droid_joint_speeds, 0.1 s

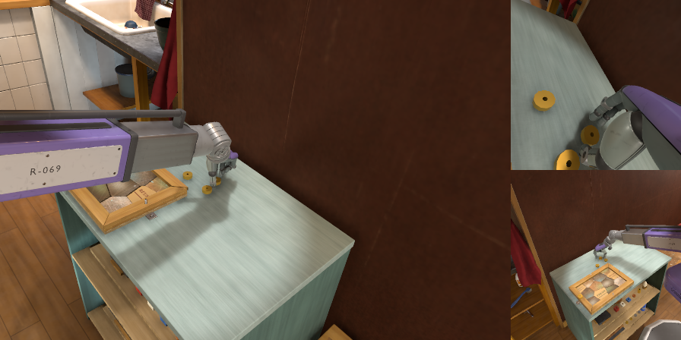R joints -19 72 144 27 -42 -46, 670 293 22, 0 0 -100, 65 76 0, 37, tips 15 22 122, 24 74 123, 6 74 123, -9 31 78, -18 32 70. Torso joints 696. Base. Camera 252 -518 719, 46 67 -58, 86 -50 10

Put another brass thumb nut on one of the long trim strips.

[-0.01, -0.01, 0.001, 0.00, 0.01, 0.00, 0.60, 0.000, 0.000, 0.000, 0.000, 0.000, 0.000, 0.000, 0.000, 0.000, 0.000, 0.000, 0.000, 0.000, 0.000, 0.000, 0.000, 0.000, 0.000, 0.00]
